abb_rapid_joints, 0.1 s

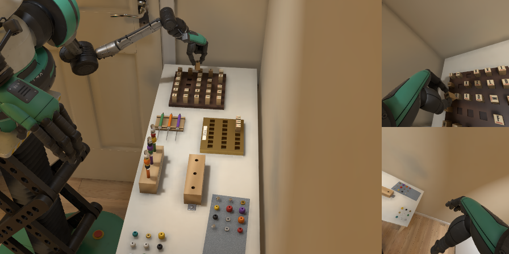R joints 98 79 -45 121 -88 104 -140, 368 -307 479, -1 0 -100, 100 0 -1, 96, tips 15 -12 123, 21 106 124, 4 106 125, -13 107 122, -28 104 102. L joints -4 25 39 110 17 -81 16, 370 571 100, 0 1 -100, -72 -70 -1, 3, tips 15 -33 124, 16 -59 126, 7 -44 63, -10 -42 56, -22 -41 51. Torso joints 305. Base. Camera 795 -789 1036, -24 71 -66, 95 31 0
T_ROB_R: MoveAbsJ [98.4,79.3,-45.5,121.3,-87.9,104.1,-140.0], vmax, fine, tool0;
T_ROB_R: g_MoveTo 96.0;
T_ROB_R: Set_thumb [15.0,-12.1,123.1];
T_ROB_R: Set_index [21.1,105.7,124.2];
T_ROB_R: Set_middle [4.0,106.3,125.3];
T_ROB_R: Set_ring [-12.5,106.7,121.6];
T_ROB_R: Set_little [-28.1,104.4,102.2];
T_ROB_L: MoveAbsJ [-4.4,25.4,38.8,109.8,16.6,-81.1,16.4], vmax, fine, tool0;
T_ROB_L: g_MoveTo 3.3;
T_ROB_L: Set_thumb [14.9,-33.2,124.4];
T_ROB_L: Set_index [16.3,-58.7,125.9];
T_ROB_L: Set_middle [6.6,-44.3,63.1];
T_ROB_L: Set_ring [-9.8,-41.9,56.3];
T_ROB_L: Set_little [-21.8,-40.9,51.1];
Set_torso [305.3];
Set_base [0.0,0.0,0.0];

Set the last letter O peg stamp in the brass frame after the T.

T_ROB_R: Set_thumb [14.9,-12.0,123.1];
T_ROB_L: MoveAbsJ [1.4,23.8,34.1,108.0,3.0,-86.2,30.6], vmax, fine, tool0;
T_ROB_L: g_MoveTo 0.0;
T_ROB_L: Set_thumb [16.5,-47.7,119.2];
T_ROB_L: Set_index [18.6,-42.9,119.9];
T_ROB_L: Set_middle [6.6,-44.2,62.7];
T_ROB_L: Set_ring [-9.9,-41.8,56.3];
T_ROB_L: Set_little [-21.4,-40.9,51.5];
Set_base [0.0,0.1,0.0];
